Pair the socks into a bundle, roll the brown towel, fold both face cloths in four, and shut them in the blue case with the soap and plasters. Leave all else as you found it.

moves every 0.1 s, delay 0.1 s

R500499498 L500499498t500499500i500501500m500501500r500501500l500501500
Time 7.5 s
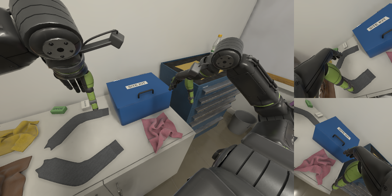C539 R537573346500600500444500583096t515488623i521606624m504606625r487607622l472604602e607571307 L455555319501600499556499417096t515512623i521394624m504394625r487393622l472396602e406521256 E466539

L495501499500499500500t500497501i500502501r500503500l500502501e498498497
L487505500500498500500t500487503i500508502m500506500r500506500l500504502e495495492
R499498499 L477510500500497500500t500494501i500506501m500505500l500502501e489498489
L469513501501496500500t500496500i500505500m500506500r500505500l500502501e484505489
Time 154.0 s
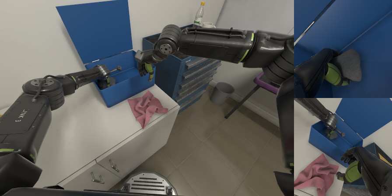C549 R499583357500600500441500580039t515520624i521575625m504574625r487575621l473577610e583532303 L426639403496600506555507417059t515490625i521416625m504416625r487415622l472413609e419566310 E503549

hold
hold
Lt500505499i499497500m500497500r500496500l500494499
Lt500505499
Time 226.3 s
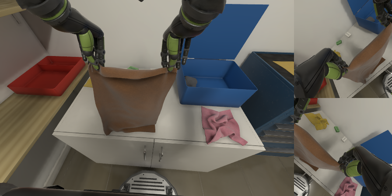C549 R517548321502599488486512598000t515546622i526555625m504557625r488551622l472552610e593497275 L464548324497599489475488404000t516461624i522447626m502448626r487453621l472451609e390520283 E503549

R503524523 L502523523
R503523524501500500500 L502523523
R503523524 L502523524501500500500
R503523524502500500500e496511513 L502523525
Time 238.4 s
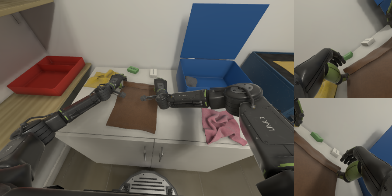C549 R517628388500580561500439580031t515524624i521570625m504570625r488571622l472573610e577568307 L460629396518580558477560424032t514477624i521430625m504430625r487429621l472427609e402595288 E503549

Re502504501 L500498499e496503503
Re503505501 Le496504504
Re504506501 Le495506504
Re504507500 Le495507504
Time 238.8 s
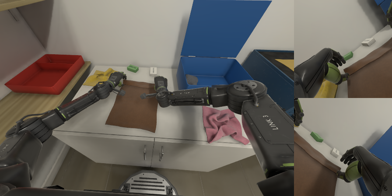C549 R517623388500580561499439580031t515524624i521570625m504570625r488571622l472573610e578565307 L460625396518580558477560424032t514477624i521430625m504430625r487429621l472427609e401591289 E503549

Re504508500 Le495506504
Re504507500 Le495506504
Re504508500 L501499498e495507504
Re503508500 Le496507504
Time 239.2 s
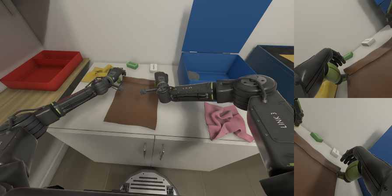C549 R517615388499580561500439580031t515524624i521570625m504570625r488571622l472573610e580560307 L460617396518580558477560424032t514477624i521430625m504430625r487429621l472427609e398586291 E503549

Re503507500 Le497507503
Re502506500 Le498506503
Re501505500 Le498504502
R501500499 L501499499
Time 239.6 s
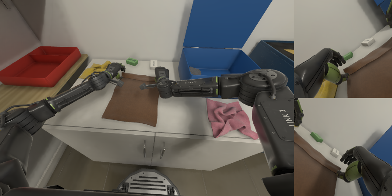C549 R517607388499580561499439580031t515524624i521570625m504570625r488571622l472573610e581555307 L460609396518580558477560424032t514477624i521430625m504430625r487429621l472427609e396581292 E503549

R501500499e500502500 L501500499e500502501
Le501501502
hold
hold
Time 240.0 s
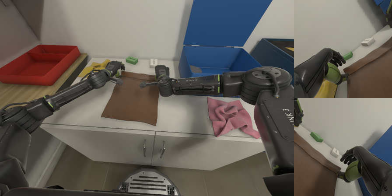C549 R517605388499580560499440580031t515524624i521570625m504570625r488571622l472573610e582554307 L460607396518580558477560424032t514477624i521430625m504430625r487429621l472427609e396580292 E503549

hold
R501499500
R500497502498500500500 L501497500498499501500
R499495504495499500500 L502494501495497501500
R499493507492498500500 L504492502492496502500
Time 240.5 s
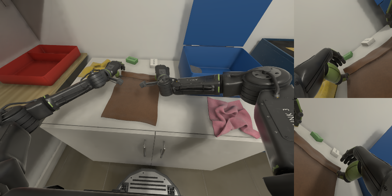C549 R517605388499580560499440580031t515524624i521570625m504570625r488571622l472573610e582553307 L460607396517581557477559423032t514477624i521430625m504430625r487429621l472427609e396579293 E503549

R499492509489498499500 L505493502490496503500
R498492510487498499500 L505492503488495503500
R498493511487499499500 L504493504487495503500
R499494511487499500500 L504494505486497504500
